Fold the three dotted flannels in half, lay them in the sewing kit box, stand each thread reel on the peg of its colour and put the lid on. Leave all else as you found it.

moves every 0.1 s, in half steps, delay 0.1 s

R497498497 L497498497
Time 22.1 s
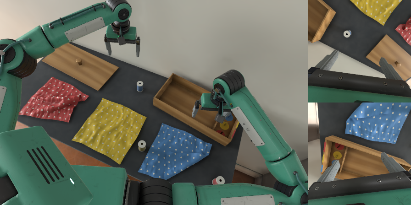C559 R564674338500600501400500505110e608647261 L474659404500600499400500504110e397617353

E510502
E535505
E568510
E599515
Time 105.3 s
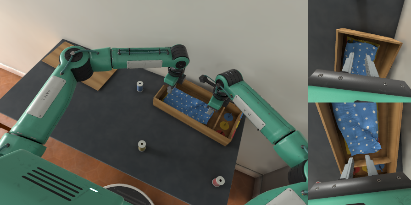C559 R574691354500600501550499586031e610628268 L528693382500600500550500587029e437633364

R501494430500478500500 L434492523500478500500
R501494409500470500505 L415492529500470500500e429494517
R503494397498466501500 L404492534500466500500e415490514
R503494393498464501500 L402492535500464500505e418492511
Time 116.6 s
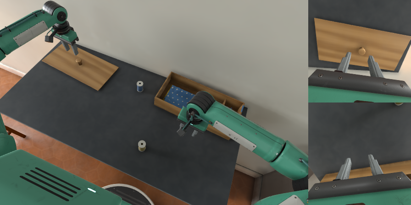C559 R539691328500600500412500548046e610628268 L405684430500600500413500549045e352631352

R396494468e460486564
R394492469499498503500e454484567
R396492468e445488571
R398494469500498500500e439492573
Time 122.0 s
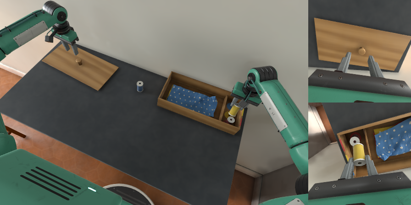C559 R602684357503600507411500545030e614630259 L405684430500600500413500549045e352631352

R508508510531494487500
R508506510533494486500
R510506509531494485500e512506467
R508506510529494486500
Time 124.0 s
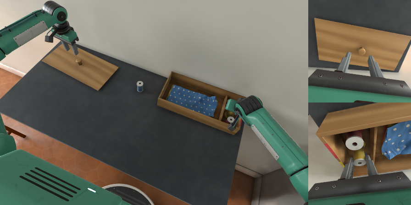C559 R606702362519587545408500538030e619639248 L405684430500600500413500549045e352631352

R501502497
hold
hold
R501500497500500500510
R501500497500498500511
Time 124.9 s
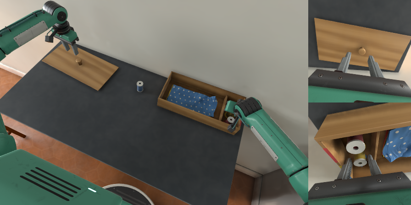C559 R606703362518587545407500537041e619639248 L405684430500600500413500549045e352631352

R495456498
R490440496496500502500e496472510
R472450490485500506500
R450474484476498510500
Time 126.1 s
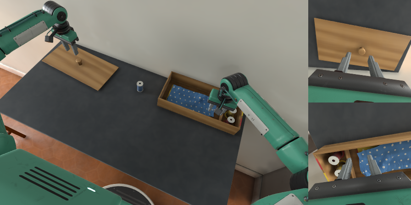C559 R578694354501600501407500538041e611632267 L405684430500600500413500549045e352631352

R500536494
R499524492e499506503
R496512484
R493500477
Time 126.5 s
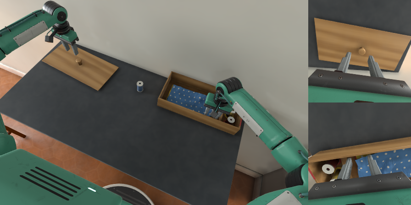C559 R577701353500600500407500538041e611634266 L405684430500600500413500549045e352631352

R491496473
R490498470
R489500468
R490498472
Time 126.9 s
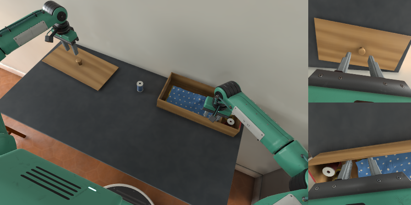C559 R575701348501600501407500538041e613634262 L405684430500600500413500549045e352631352

R493500479
R497500488
R497500493
hold
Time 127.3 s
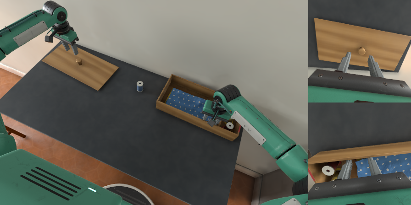C559 R574701345501600501407500538041e614634261 L405684430500600500413500549045e352631352

hold
hold
R499488498
R500476500
R498460505
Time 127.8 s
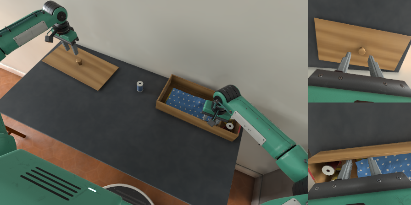C559 R574700345500600501407500538041e614633261 L405684430500600500413500549045e352631352

R489452511
R465460525
R442476537498502501505e468482559
R422488548
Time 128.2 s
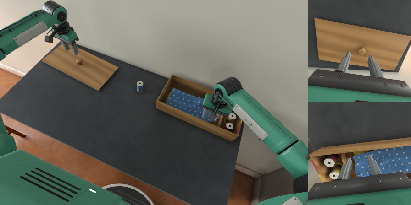C559 R569691349500600501407500538041e610629268 L405684429500600500413500549045e352631352

R411494552500502500500
R409498553500502500497
R409496553
R411498552501502502500
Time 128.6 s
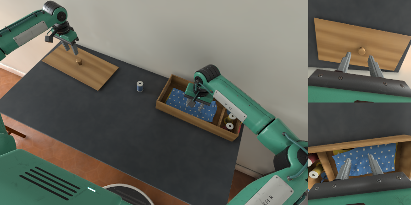C559 R549690361500600499408500539043e598629285 L405684430500600500413500549045e352631352

R409498553501502502503e431500572
R409496553e423496571
R409496553502502499500
R411496552
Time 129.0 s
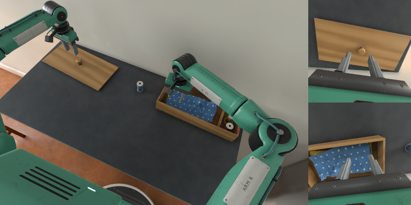C559 R529690374500600499409500540046e582628300 L405684430500600500413500549045e352631352

R411496552
R411496552501502502500
R409498553
R411498552502502499500
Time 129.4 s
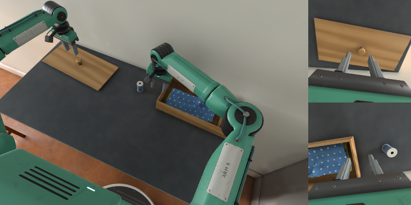C559 R509690386499600499409500542046e562630312 L405684430500600500413500549045e352631352

R419496549502502499500
R437496537
R460498523
R482498510
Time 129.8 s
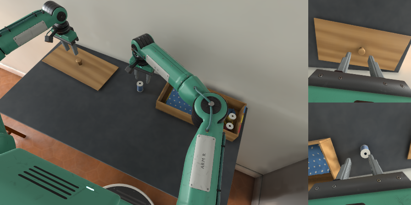C559 R494689395500600499410500543046e547631318 L405685430500600500413500549045e352631352

hold
hold
hold
hold
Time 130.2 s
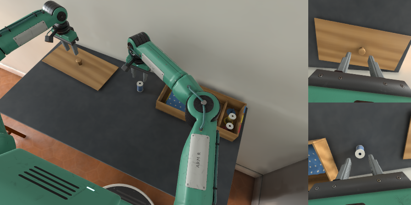C559 R492689397500600499410500543046e543632318 L405684430500600500413500549045e352631352

hold
hold
R503496497
hold
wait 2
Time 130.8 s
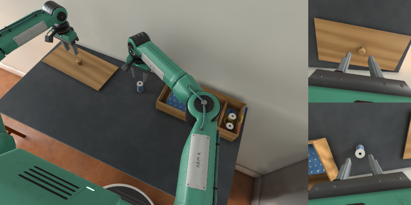C559 R492689397500600500410500543046e543632318 L405684430500600500413500549045e352631352

R502516499
R503534501
R503550501
R504558500
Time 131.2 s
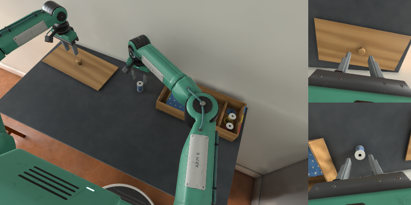C559 R492696397500600499409500542046e543635319 L405684430500600500413500549045e352631352

R504552498
R501536497502502499487
R501520497
R501508497500500500487
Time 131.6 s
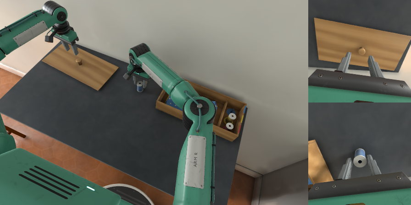C559 R492705398500600500410500543033e542640319 L405684430500600500413500549045e352631352

hold
hold
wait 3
R505484496
R512468493
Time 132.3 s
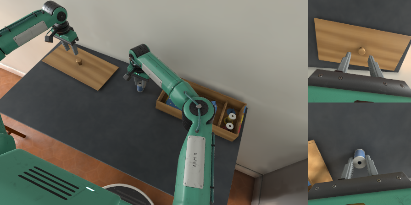C559 R492705398500600500410500543031e543640319 L405684430500600500413500549045e352631352

R534448488
R559438480
R578434474
R588440472
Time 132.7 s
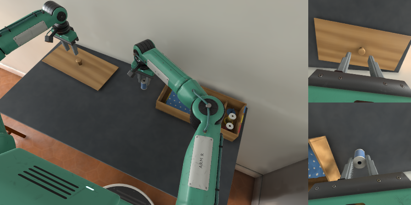C559 R502694395500600500410500543031e555633315 L405684430500600500413500549045e352631352

R594450470e569466469
R595464469e570476464
R602478468e571490462
R605492467
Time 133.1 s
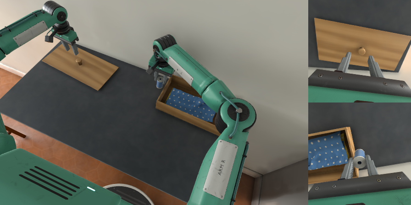C559 R522685389500600500410500543031e572627307 L405684430500600500413500549045e352631352

R609496465
R609498465
R607498466
R605498465
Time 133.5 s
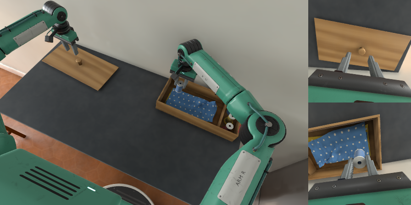C559 R546684382500600500410500543031e587627296 L405684430500600500413500549045e352631352

R606496464
R607496466
R606498469e541502453
R605498467e537500454
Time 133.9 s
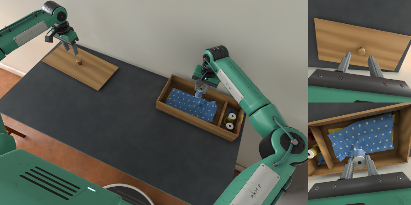C559 R569684375500600500410500543031e598628285 L405684430500600500413500549045e352631352

R607496466e535502453
R607498466e530504457
R607498466
R600496469
